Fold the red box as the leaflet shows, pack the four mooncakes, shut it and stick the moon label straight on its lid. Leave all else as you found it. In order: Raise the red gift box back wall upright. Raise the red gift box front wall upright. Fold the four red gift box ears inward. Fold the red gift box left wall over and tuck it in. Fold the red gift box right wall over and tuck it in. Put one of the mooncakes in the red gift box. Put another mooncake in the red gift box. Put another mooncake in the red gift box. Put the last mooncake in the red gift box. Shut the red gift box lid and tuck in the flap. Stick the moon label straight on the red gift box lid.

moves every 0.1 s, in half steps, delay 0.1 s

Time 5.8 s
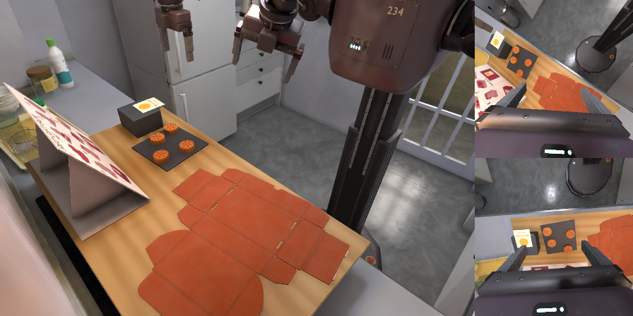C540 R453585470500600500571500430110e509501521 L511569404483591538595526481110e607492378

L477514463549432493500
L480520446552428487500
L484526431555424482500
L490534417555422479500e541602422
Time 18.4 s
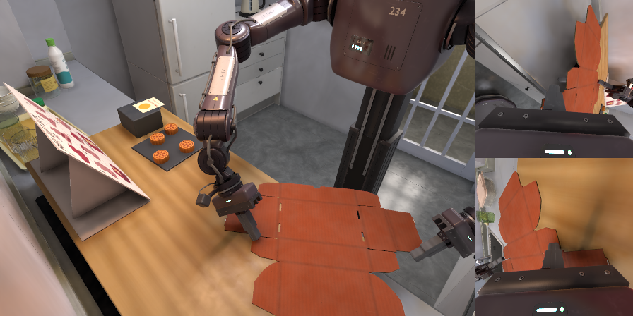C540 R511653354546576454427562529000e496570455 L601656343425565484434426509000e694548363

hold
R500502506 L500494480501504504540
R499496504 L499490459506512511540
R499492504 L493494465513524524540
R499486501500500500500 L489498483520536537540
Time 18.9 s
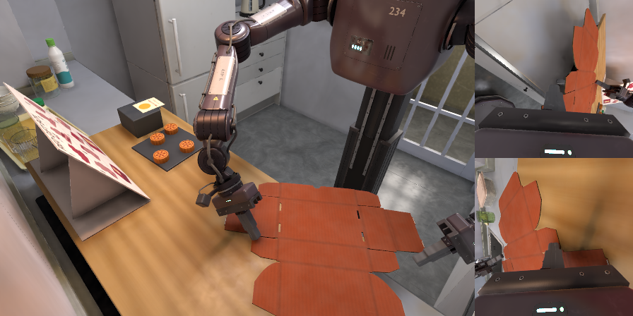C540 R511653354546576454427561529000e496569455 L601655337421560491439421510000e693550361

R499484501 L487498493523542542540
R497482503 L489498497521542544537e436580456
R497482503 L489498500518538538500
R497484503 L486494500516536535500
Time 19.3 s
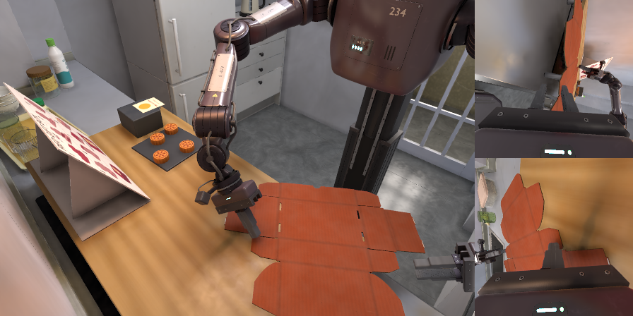C540 R510650354546576454427561529000e496568456 L598656334409535521466406510037e685561355

R499486504 L484496504516534533500
R500484503 L476500507514530528500
R500484503 L469502506514526525500
R499484504 L455500509508516517500
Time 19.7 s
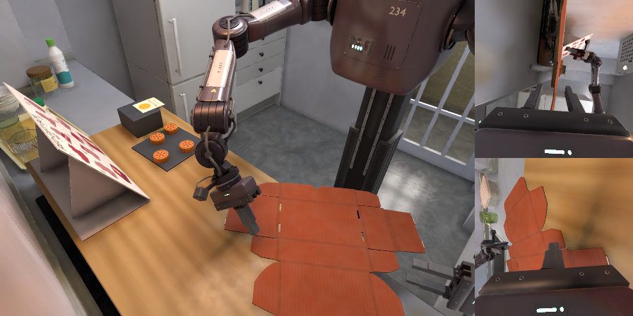C540 R510647353546576454427561529000e495566456 L594655334412509548492400504045e671585355

R497482503 L441498511
R499482501 L431496510
R501486501 L429498511
R500488503 L432496511
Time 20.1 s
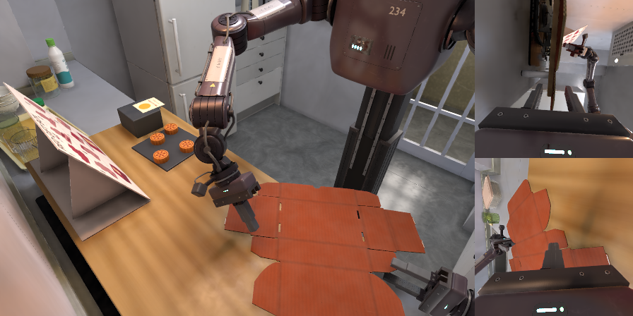C540 R509644353546576454427561529000e494565457 L582656336416500554500400500045e661595357

R500488503 L439496510
L460498508
R501496504
hold
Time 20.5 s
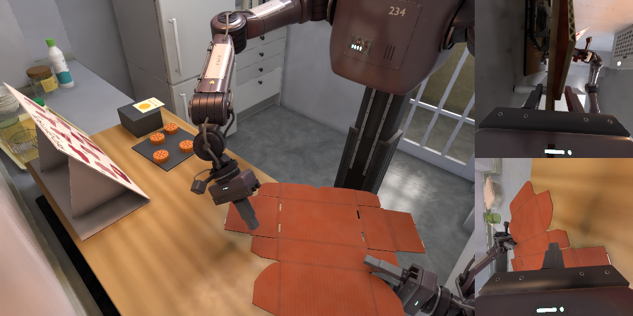C540 R509642353546576454427561529000e494564457 L569656337416500554500400500045e654595355

hold
hold
hold
R499498504 L499496504
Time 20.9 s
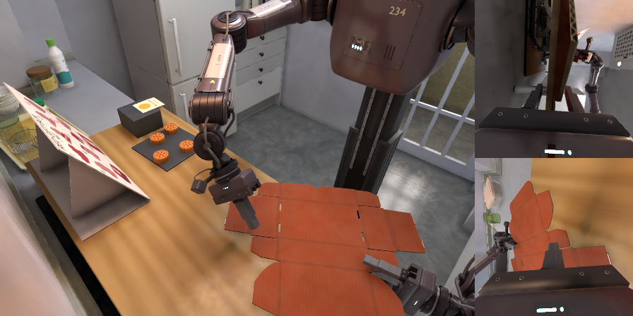C540 R509642353546576454427561529000e494564457 L569656337416500554500400500045e654595355

R499498504
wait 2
R501500504500500500538 L500496503500500500460
L500496503500500500460
L500498503500500500460
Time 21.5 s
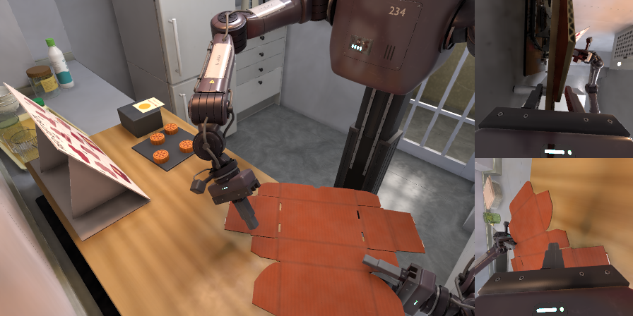C540 R509642353546576454427561529000e494564457 L569655337416500554500400500045e655595354

hold
L500498506500500500462
hold
hold
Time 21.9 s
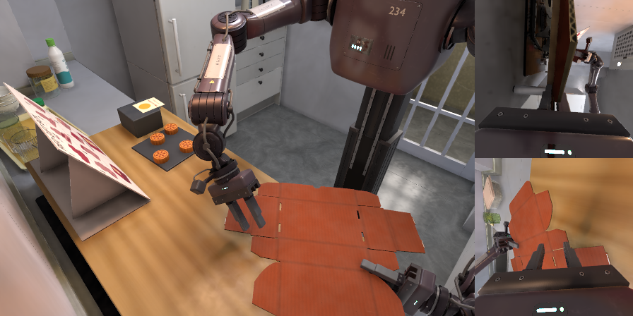C540 R509642353546576454427561529038e494564457 L569655337416500554500400500003e655595355

hold
R499498504 L500496503497500500500
R499496507 L499490504480500503500
R499494513 L499482507460500506500
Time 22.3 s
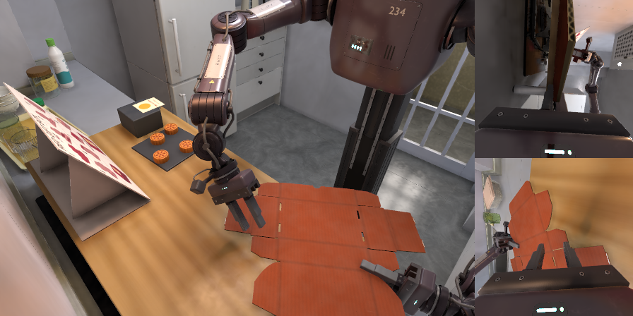C540 R509642353546576454427561529038e494564457 L569655337416501554500400502003e655594354

R497492517 L500476508451500507500
R496492518 L503474508445500507500e508404455
R508492534493508493500 L501478510443502506500e514406466
R528488559482522484500e470558615 L499484513445504504500e518420479
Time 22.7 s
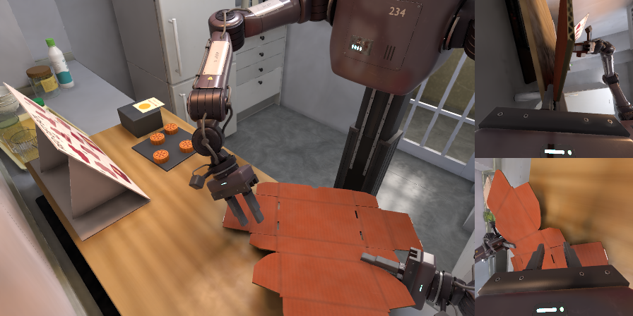C540 R509640357546575452429563530038e491564464 L568649338415517549507410543003e658573344

R535486581475530480500e477578656 L493486516446506506500e517434489
R535480595472536477500 L489484517442510507500e516444493
R541478598469538475500 L482482516441512508500e518456499
R545480599467540473500 L472486514446518511500e501472496
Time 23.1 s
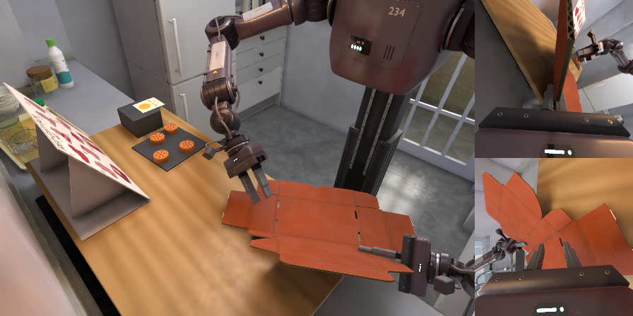C540 R516637374542558430445578532038e488576492 L566646341416530545514431571003e662562343

R545482599467540473500 L462490510452524511500e477488492
R544484600467540473500 L455492508458526511500e470496490
R541488603466540472500 L455494508463524511500e469504492
R540492605466540472500 L456496507473524510500e462504490
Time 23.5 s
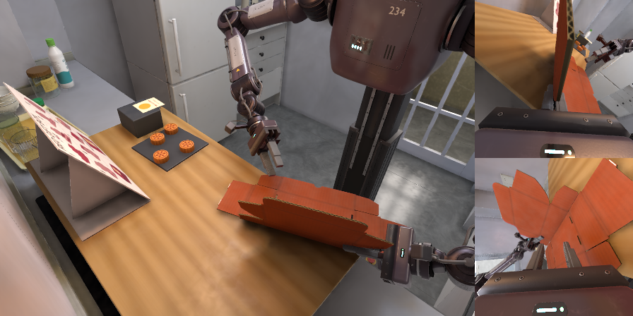C540 R526633396526532409471593524038e496577524 L558644343421538549533459585003e660559342

R540496607467540473500 L455496506479524510500e453510490
R540500607467540473500 L456496507480524508500
R535510600470536476500 L456498507482524510500
R523540568480522486500 L458498506486522508500
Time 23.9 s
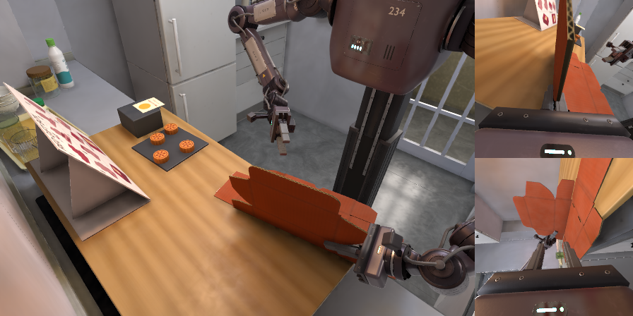C540 R534633419501506400496600506038e504577537 L548643345429540557552475582003e650560339

R511568534490510496500 L458498506492522506500
R504578516 L459498504494520503500
R504576510 L463500503494518503500
R504564507 L473500504497514503500
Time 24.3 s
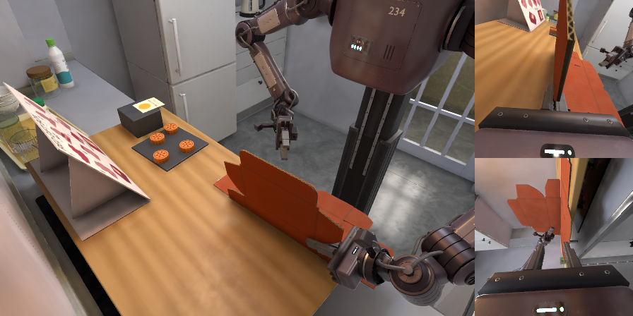C540 R535647426494500400500600500038e511589537 L538643345438541566566481573003e637562339

R504546504 L483498506499510501500
R501522501
R501508501
L501500501
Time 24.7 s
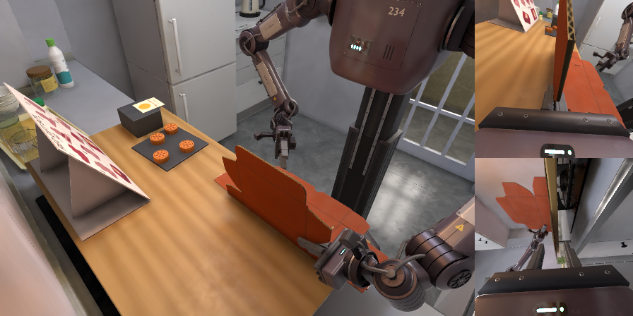C540 R535655427494500400500600500038e514595534 L535643346442541570570482569003e630563339

hold
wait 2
R503498500 L503500500
L504500499
R501498499
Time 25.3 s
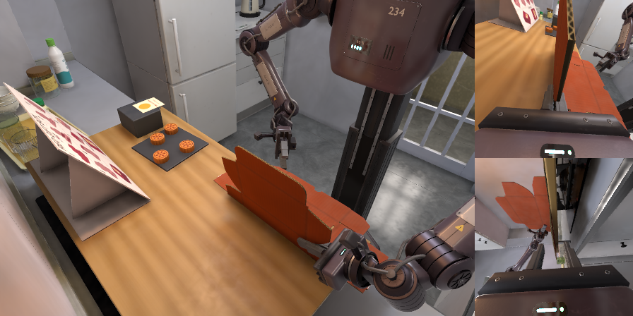C540 R536655427494500400500600500038e515595534 L535643346442541570570482569003e630563339

hold
hold
R501500499
R500500477
R497498452e492514472
